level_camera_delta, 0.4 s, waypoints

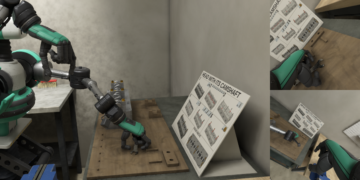R -223 125 724, 0 100 0, 100 0 7, 30, tips 15 16 125, 15 78 126, 6 44 74, -10 40 66, -22 39 59. L -18 480 894, 2 99 12, -99 0 10, 22, tips 17 -21 106, 17 -73 108, 6 -44 74, -10 -40 65, -21 -38 58. Base. Camera 1341, -1 26 97, 100 5 0

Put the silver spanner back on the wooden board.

R500500500500500500501t500500500m500500500r500500500l500500500 L500455500500500500499t500500500i500500500m500500500r500500500l500499501 B500500500
